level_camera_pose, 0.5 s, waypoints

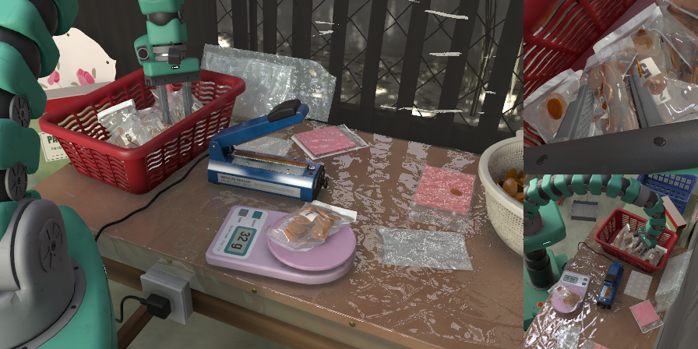R -190 506 1016, 6 96 -28, -87 -8 -48, 40. Camera 584, -1 54 84, 100 1 0
R453626504506596472413492452040

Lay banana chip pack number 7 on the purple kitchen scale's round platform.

R452623505506596472413492452063
